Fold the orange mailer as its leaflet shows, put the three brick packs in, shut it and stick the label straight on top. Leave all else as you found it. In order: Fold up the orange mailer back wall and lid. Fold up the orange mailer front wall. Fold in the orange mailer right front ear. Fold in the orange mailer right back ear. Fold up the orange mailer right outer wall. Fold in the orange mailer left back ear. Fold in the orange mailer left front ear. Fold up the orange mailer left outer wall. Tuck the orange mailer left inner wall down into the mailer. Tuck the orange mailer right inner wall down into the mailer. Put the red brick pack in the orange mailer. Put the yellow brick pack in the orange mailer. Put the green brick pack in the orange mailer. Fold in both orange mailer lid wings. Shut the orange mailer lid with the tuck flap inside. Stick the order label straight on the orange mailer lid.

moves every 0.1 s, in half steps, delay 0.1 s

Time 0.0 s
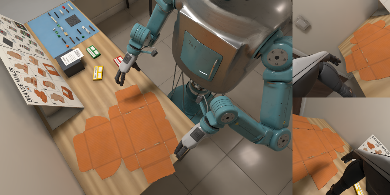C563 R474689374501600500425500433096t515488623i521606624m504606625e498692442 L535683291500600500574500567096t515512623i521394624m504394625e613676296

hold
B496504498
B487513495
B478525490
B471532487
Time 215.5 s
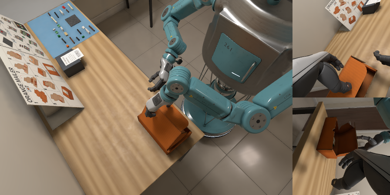C563 R498696366432570479502473404046t515516624i521577625m504578625e526681470 L510675324524597509591475533052t516487624i521420626m504419625e584650306

R466498489499504464500 Lt499500501
R464498485499504464500
R463498481497502464500 Lt499500500
R463500479497502464500
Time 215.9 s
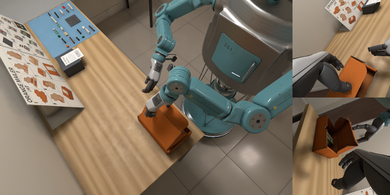C563 R493696364449584480493473404046t515516624i521577625m504578625e520678467 L509675324524597509591475533052t515487625i521420626m504419625e584650306

R463500477497502464500
R463500473497502464500
R463502467499502464500
R461506457499502464500
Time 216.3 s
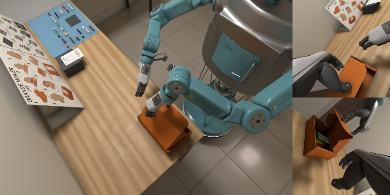C563 R484696358476595479484475405046t515516624i521577625m504578625e512674458 L509675324524597509591475533052t515486625i521420626m504419625e584650306

R460508445497504464500
R464510439497504464500 Lt500501500
R472512437497502466500
R486516442499502470500
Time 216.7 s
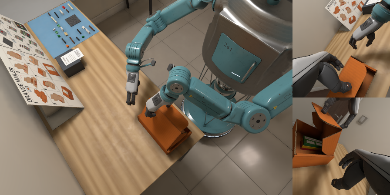C563 R478698346503598478476479405046t515516624i521577625m504578625e508673442 L509675324524597509591475533052t515487624i521420626m504419625e584650306

R501520450499502474500
R519532451498502484500
R534546447
R533540461 L502506500498500508500
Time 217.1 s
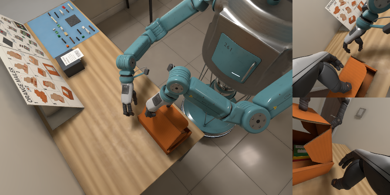C563 R479703336518596477472483406046t515516624i521577625m504578625e508673432 L509675324524597509591475533052t515487624i521420626m504419625e584650306

R522522485 L508512502494498516500e525512473
R512510498 L512516502491498522500e533518467
R510508502 L512518504491500524500e535528473
R508506500 L510526504491500526500
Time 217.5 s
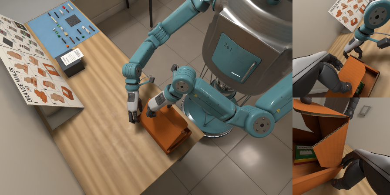C563 R484708331518596477472483406046t515516624i521577625m504578625e511676429 L510676325514599505593485535053t515487624i521420626m504419625e588652301

L510534504491500526500
L510536504491500524500
L510534504491500520500
L510530506493500520500i501501499
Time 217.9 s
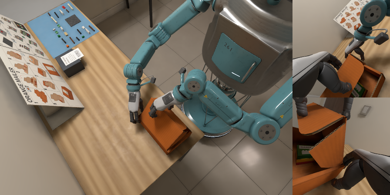C563 R485709331518596477471483406047t515516624i521578625m504578625e512677430 L512682325495600498593505535053t515488624i521419626m504419625e595660298

L510530506493500518500
L508524504496500512500t500498500
L502514500498500506500
hold
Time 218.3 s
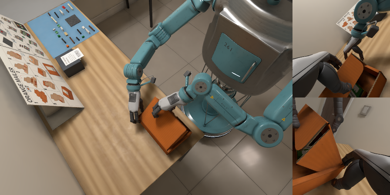C563 R485709331518596477471483406047t515516624i521578625m504578625e512677430 L513687327483598494592518535054t515488624i522420625m504419625e601666297

L498504498t500497500
Li499500501
L504512504492500508500
L512526508483500522500t500497500
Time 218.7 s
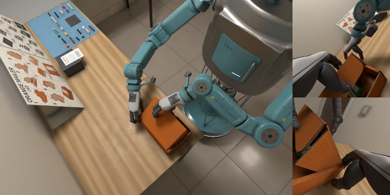C563 R485709331518596477471483406047t515516624i521578625m504578625e512677430 L513687326482598493592520534054t515488624i521419625m504419625e602667297

L518536513479500529500
L518538513477500529500t500496499
L514540510475498529500i500502500e536534509
Ri500499500 L512542508475498529500e534532511
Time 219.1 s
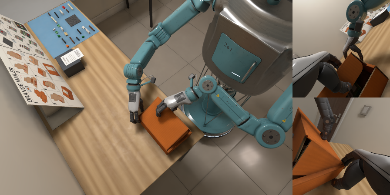C563 R485709331518596477471483406047t515516624i521578625m504578625e512677430 L516694329462590478585543530053t515487624i521418626m504419625e610675298

L508532506490500512500
L504514502506500486500t500498500
L500504500517500468500i501505500
L500500502521500465500t500500501
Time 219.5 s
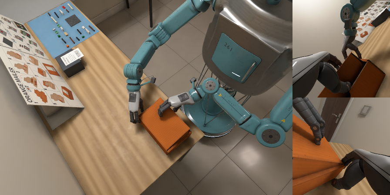C563 R485709331518596477471483406047t515516624i521578625m504578625e512677430 L518698330460588475584546528052t515485624i521417625m504419625e610676299

R490496502 L500502502521500465500
R478488503 L500502500519500469500i500505500
R474480509500502500500 L500502500517500470500t499498500i500503500
R478480515 L500504500515500472500t500496500m500501500e472478501
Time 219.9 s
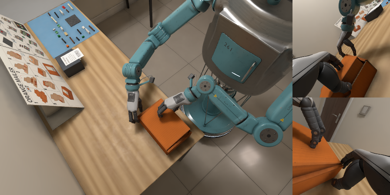C563 R483708331518596477472483406046t515516624i521577625m504578625e511676429 L518698330480597487591523533054t515487625i521418626m504419625e606673299

R481480519 L500508500515500472500t500492499i500506499m500503499
R481480523i500501500 L498512500517500472500t500494499i500505499
R483478526 L498516500513500478500i500504500m500502500
R483478528 L500518500506500488500t500504501i500501501m500500501
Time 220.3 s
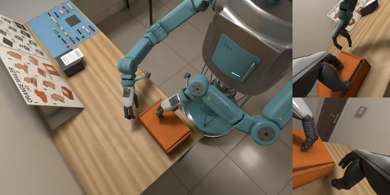C563 R479704335517596477471482406046t515516624i521577625m504578625e509674432 L519700331500600499594501534045t515481624i521420625m504421625e601670300

R487484520 Lt500507501i500499501m500498501
L502510500i500499500
hold
hold
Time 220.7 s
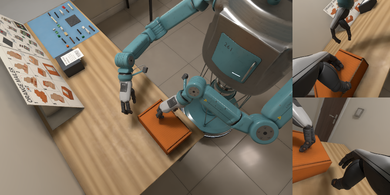C563 R476700339517596477471482406047t515516624i521578625m504578625e507672435 L519701331504600501594496534051t515486625i521420625m504421625e600670301

R508496500496506504500t500501500i500499500m500499500 L502490502t500498500i500501500m499500500
R518490499490512510500t500505500i500495500m500495500 L504472504t500498500i501500500
R524488499488514514500 L504460504t501490499i500506500m500504500
R524488501486514516500t500504500i500495500m500495500 L504460502t501478495i500514498m501508498
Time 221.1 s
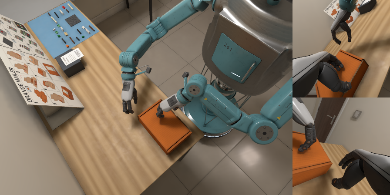C563 R479699339510595470466475409039t515520624i521574625m504574625e510676439 L520696332505600502594495534047t515483625i521422625m504422625e599668301

R522488499486514516500t500503500i500498500m500499500 L502468500500504500500t500498500i500503500m500503500
R522490499488512514500t501512498i500492499m500496499 L502474498500508502500t499506501
R524490499488512514500t500501500i500499500m500499500 L506480494500512502500
R524490499488514514500t500507499i500494499m500496500 L508482490500514502500
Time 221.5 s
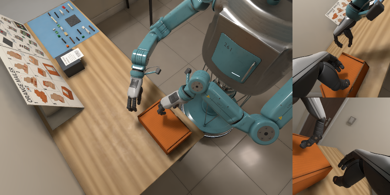C563 R483696338496592461460463416027t516527623i521568625m504571625e515681444 L521690331504600501596496529040t515480624i521425625m504425625e599666299

R524488499488514514500t499495501i500503501m500500501 L512482486500516502500
R522488499486514514500 L517482482502516504500
R522490499486514514500 L519484479502516504500
R524490499488514514500i500501500 L523486475500516504500
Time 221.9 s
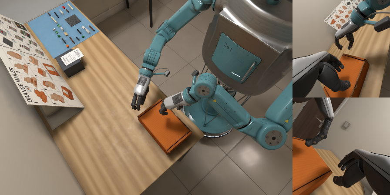C563 R488693338482586453456450425032t515523624i521571626m504570626e524688445 L524687328502600501598498518042t515481624i521425625m504425625e604665294

R524490497488514516500 L527486469500516504500
R522490497488514516500 L531486465500516502500
R522490497488514514500 L535486461500516502500e547486463
R522490499488514514500 L537488459500516502500
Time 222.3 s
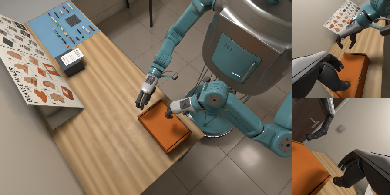C563 R492691337468579447455439435033t515523624i521571626m504570626e536695443 L530683321499600501600501506042t515481624i521425625m504425625e613663287

R524490499488514514500 L539488453500516502500
R524490499488514516500e564522488 L544490449500516502500
R522492499488514516500e558516492 L548490445502516504500
R522492497488514514500e554512492 L550492443502516504500
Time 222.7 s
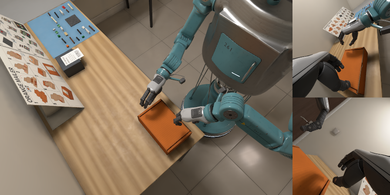C563 R496689337457571445456430445033t515523624i521571626m504570626e547699441 L538681311498600501600502495042t515481624i521425625m504425625e622661282

R522490497488514514500e554510490 L552492440500516502500
R522490497488514514500e554510490 L554494438500518502500
R522492497488514516500e556508488 L556494432500518504500
R522492497486514516500e561504484 L560496428500516504500
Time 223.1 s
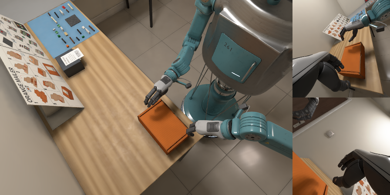C563 R500686336444561443458421456033t515523624i521571626m504570626e558701439 L549680298495600502598505482042t515481624i521425625m504425625e639658277

R522490497486514516500e563502482 L562496426500516502500
R522490497488514514500e559498480 L564496424500516502500
R522492497488514514500e547496483 L566498420500516502500
R520490497488514514500e526498491 L564498422500514502500
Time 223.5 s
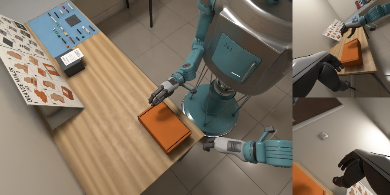C563 R505683335431547444464412470033t515523624i521571626m504570626e573702435 L565679280493600503595508469042t515481624i521425625m504425625e659650275

R512494498494508510500 L541500451500510502500
R504498498498504504500
hold
hold
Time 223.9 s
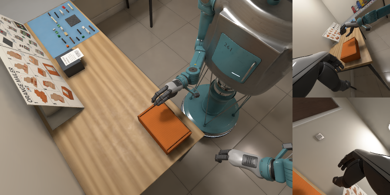C563 R507682335427542446466409475033t515523624i521571626m504570626e574702434 L570679274492600503593509465042t515481624i521425625m504425625e664648276

L500500500
Re478502509
Re460502515
Re460502515
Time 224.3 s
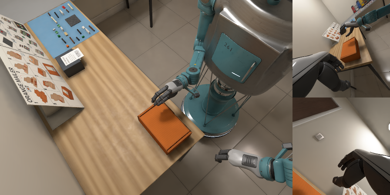C563 R507682335427542446466409475033t515523624i521571626m504570626e570702436 L570678274492600503593509465042t515481624i521425625m504425625e663648276

hold
hold
R500498500
hold
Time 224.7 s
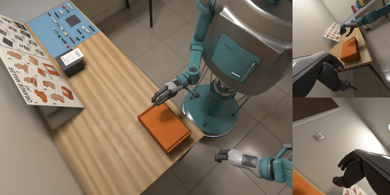C563 R507682335427542446466409475033t515523624i521571626m504570626e567702436 L570679274492600503593509465042t515481624i521425625m504425625e663648276

hold
hold
B500497500
B501490500
B501482500
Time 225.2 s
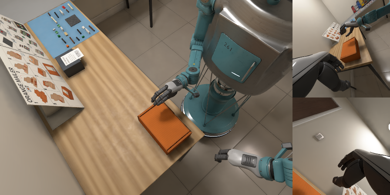C563 R506682336427542446466409475033t515523624i521571626m504570626e567702437 L570679274492600503593509465042t515481624i521425625m504425625e663648276

B502474500
B502466500
B503460500
B503454500
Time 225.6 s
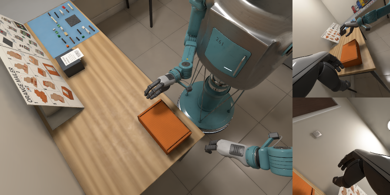C563 R498682345427542446466409475033t515523624i521571626m504570626e560702445 L561679284492600503593509465042t515481624i521425625m504425625e656648284

B504449500
B504444500
B504439500
B505436500
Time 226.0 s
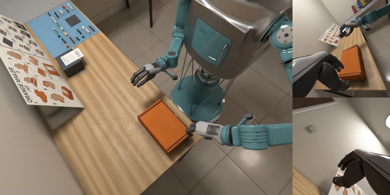C563 R481682362427542446466409475033t515523624i521571626m504570626e544702461 L545679301492600503593509465042t515481624i521425625m504425625e640648300

B505433500
B505432500
B505431501
B505431501
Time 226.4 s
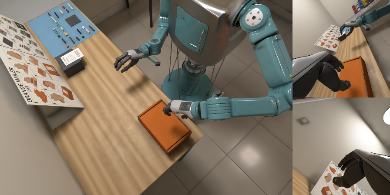C563 R460682384427542446466409475033t515523624i521571626m504570626e524702483 L524679323492600503593509465042t515481624i521425625m504425625e620648322

B505432500
B505434500
B504436500
B504439500
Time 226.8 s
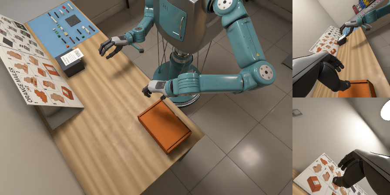C563 R437682408427542446466409475033t515523624i521571626m504570626e498702510 L501679347492600503593509465042t515481624i521425625m504425625e594648349

B504444500
B504449500
B503454500
B503460500
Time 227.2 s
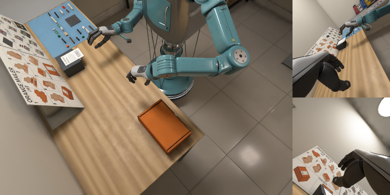C563 R422682424427542446466409475033t515523624i521571626m504570626e485702523 L486679363492600503593509465042t515481624i521425625m504425625e581648363

B502467500
B502475500
B501482500
B501489500
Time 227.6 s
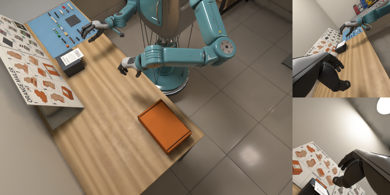C563 R412682434427542446466409475033t515523624i521571626m504570626e473702536 L476679373492600503593509465042t515481624i521425625m504425625e569648375

hold
hold
hold
hold
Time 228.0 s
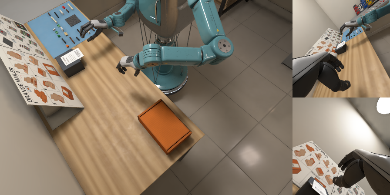C563 R412682435427542446466409475033t515523624i521571626m504570626e472702536 L476679374492600503593509465042t515481624i521425625m504425625e569648376

hold
R492536502e461500517
R484572504e425496530
R476586505e417490530
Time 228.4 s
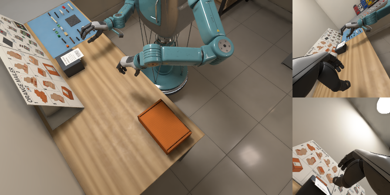C563 R410690435427542446466409475033t515523624i521571626m504570626e465702539 L476679374492600503593509465042t515481624i521425625m504425625e569649376

R478580505e443490516
R488550504
R498518502
hold
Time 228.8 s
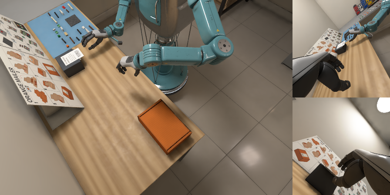C563 R407701436427542446466409475033t515523624i521571626m504570626e457700541 L475679374492600503593509465042t515481624i521425625m504425625e569648376

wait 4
R500500498
hold
hold
hold
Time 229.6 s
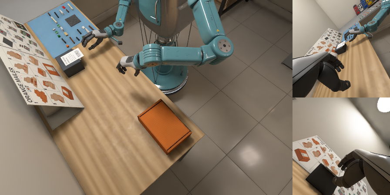C563 R407701436427542446466409475033t515523624i521571626m504570626e458700541 L475679374492600503593509465042t515481624i521425625m504425625e569648376

R480506485
R461512473
R457510471
R465506475
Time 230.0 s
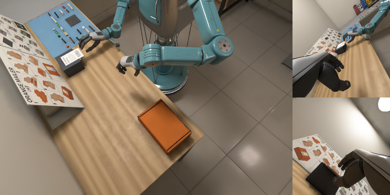C563 R401702431427542446466409475033t515523624i521571626m504570626e454700536 L475679374492600503593509465042t515481624i521425625m504425625e569648376

R473502479
R478500483
R488500490
hold
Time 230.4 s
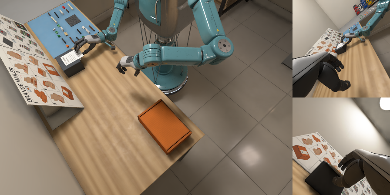C563 R396703428427542446466409475033t515523624i521571626m504570626e451699532 L475679374492600503593509465042t515481624i521425625m504425625e569648376

hold
hold
Rt500506500i500494500m500494500
hold
Rt500506500i500494500m500494500
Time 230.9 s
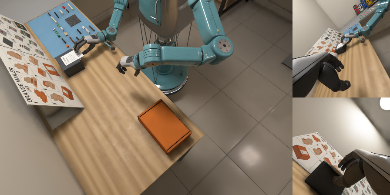C563 R397703428427542446466409475027t515525625i521568626m504567626e451699532 L475679374492600503593509465042t515481624i521425625m504425625e569648376

Rt500505500i500494500m500494500
Rt500504500i500494500m500494500
Rt500504500i500493500m500494500
Rt500505500i500493500m500494500
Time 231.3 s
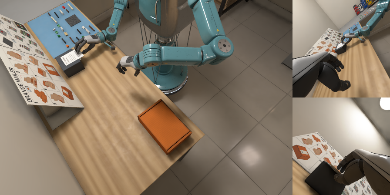C563 R397703428427542446466409475012t515532625i521559626m504559626e451699532 L475679374492600503593509465042t515481624i521425625m504425625e569648376

Rt500505500i500493500m500494500
Rt500505500i500493499m500494499
R498500500t500505500i500498499m500499499
Rt500505500
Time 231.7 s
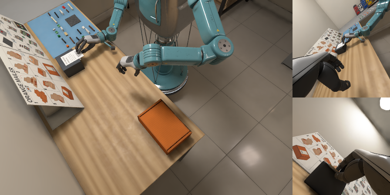C563 R396702428427542446466409475002t515538625i521554626m504554626e451699532 L475679374492600503593509465042t515481624i521425625m504425625e569648376

Rt500506499
Rt500504498i499494498m500496499
Rt501507497i499490497m500494498
Rt501511495i499487495m500493497
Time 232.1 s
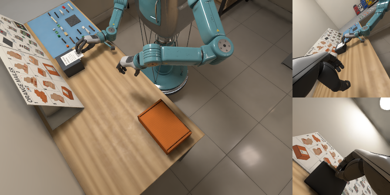C563 R396702428427542446466409475000t515540624i521554626m504554626e451699532 L475679374492600503593509465042t515481624i521425625m504425625e569648376

R506494504i499489496
R516480512
R525462519e495500526
R531442523m500496498e491500528
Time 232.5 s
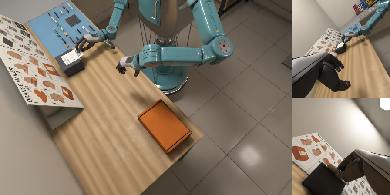C563 R398700429427542446466409475000t515541623i521552625m504552625e452699533 L475679373492600503593509465042t515481624i521425625m504425625e569648376

R525426519e499500520
R526410517e508502510
R520420515
R510460508
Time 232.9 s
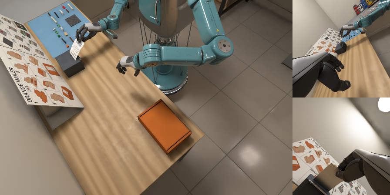C563 R404683433427543446466409475000t515541623i520551625m504552625e452699538 L475678374492600503593509465042t515481624i521425625m504425625e569648376

hold
hold
R500500500
B500502500
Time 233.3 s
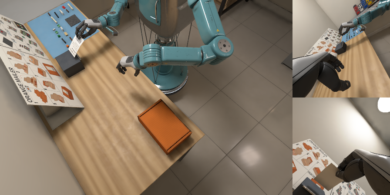C563 R404680434427542446466409475000t515541623i520551625m504552625e452699538 L475679374492600503593509465042t515481624i521425625m504425625e569648376

B500507500
B500514500
B499522500
B499529500
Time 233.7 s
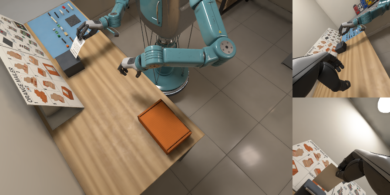C563 R407680431427542446466409475000t515541623i520551625m504552625e454699535 L478678371492600503593509465042t515481624i521425625m504425625e571648374

B499535500
B499542500
B498548500
B498552500
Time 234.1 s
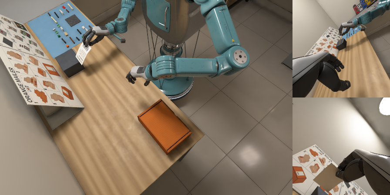C563 R420680416427542446466409475000t515541623i520551625m504552625e468699520 L491679356492600503593509465042t515481624i521425625m504425625e584648358

B498557500
B498561500
B498564500
Rt500510497 B498567500
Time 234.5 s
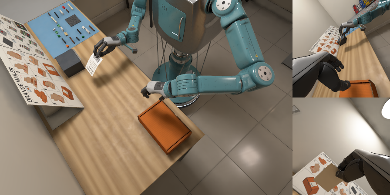C563 R436680398427542446466409475000t515541623i520551625m504552625e481699505 L507679338492600503593509465042t515481624i521425625m504425625e597648343

B498569500
B498569500
B498569500
B498569500
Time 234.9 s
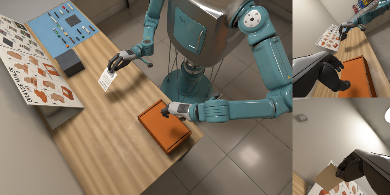C563 R456680375427542446466409475000t515541624i520551625m504552625e501699482 L527679315492600503593509465042t515481624i521425625m504425625e617648320

B498569500
B498567500
B498563500
B498559500
